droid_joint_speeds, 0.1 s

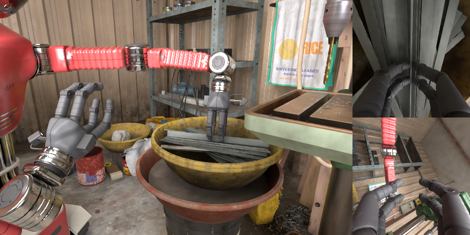R joints 44 19 -14 112 138 -53 -83, 560 -56 700, 8 82 57, -10 -57 82, 31, tips 19 -24 147, 18 24 146, -18 24 146, -18 -24 147. L joints 125 21 -99 40 -70 83 -79, 813 209 520, -3 -22 -98, -11 -97 22, 0, tips 18 5 146, 18 -7 146, -18 -7 146, -18 5 145. Torso joints 10. Camera 838 -494 795, -21 93 -29, 98 22 -1

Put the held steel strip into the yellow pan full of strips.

[0.00, 0.00, 0.00, 0.00, 0.00, 0.00, 0.00, 0.75, 0.000, 0.000, 0.000, 0.000, 0.000, 0.000, 0.000, 0.000, 0.000, 0.000, 0.000, 0.000, 0.01, 0.03, 0.00, 0.02, 0.00, 0.01, 0.00, 1.00, 0.000, 0.120, 0.070, 0.000, -0.165, 0.115, 0.000, -0.165, 0.115, 0.000, 0.150, 0.100, 0.000]
